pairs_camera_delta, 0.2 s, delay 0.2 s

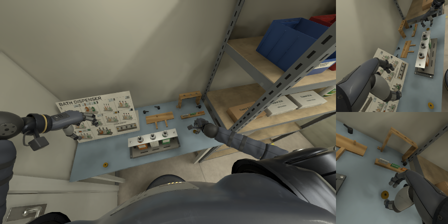R 198 117 785, -8 56 82, 10 -82 57, 43, tips 15 18 124, 24 76 125, 6 76 125, -10 40 66, -21 39 60. L -351 79 486, 0 57 82, -52 70 -49, 62, tips 15 -8 125, 24 -85 125, 6 -85 125, -10 -40 66, -21 -39 60. Base. Camera 764, 0 -57 -82

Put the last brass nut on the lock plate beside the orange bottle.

R: position x=-1 y=+5 z=+6 rotation rx=-0.3 ry=+1.4 rz=-6.0 grip=-10 thumb thumb_x=+0 thumb_y=+4 thumb_z=+0 index index_x=+0 index_y=-3 index_z=+0 middle middle_x=+0 middle_y=-3 middle_z=+0 ring ring_x=+1 ring_y=+0 ring_z=+0 little little_x=+0 little_y=+1 little_z=-1 | L: position x=+0 y=+0 z=+0 grip=-1 thumb thumb_x=+0 thumb_y=+0 thumb_z=+0 index index_x=+0 index_y=-1 index_z=+0 middle middle_x=+0 middle_y=+0 middle_z=+0 ring ring_x=+0 ring_y=+0 ring_z=-1 little little_x=+0 little_y=+0 little_z=+0 | base forward=+0 left=+0 turn_left=+0.0
